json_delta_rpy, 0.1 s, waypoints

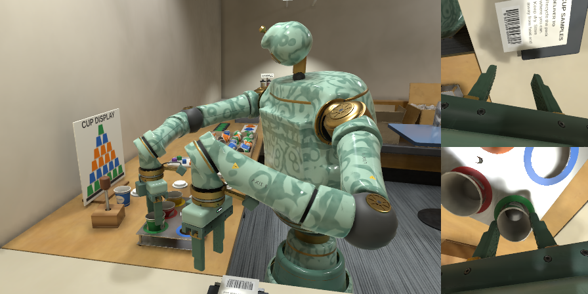R 554 31 73, 0 0 -100, -25 97 0, 48. L 472 337 132, 1 0 -100, 75 66 0, 57. Base. Camera 609 872 518, -28 -92 -28, -96 29 -1

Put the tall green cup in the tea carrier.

{"right": {"position": {"x": 0.4, "y": -0.2, "z": -6.4}, "rotation": {"roll": -0.1, "pitch": -0.5, "yaw": -0.1}, "grip": 0.42}, "left": {"position": {"x": 0.0, "y": 0.0, "z": 0.8}, "rotation": {"roll": -0.4, "pitch": 0.1, "yaw": -0.1}}, "base": {"forward": 0.6, "left": 0.2, "turn_left": 0.0}}
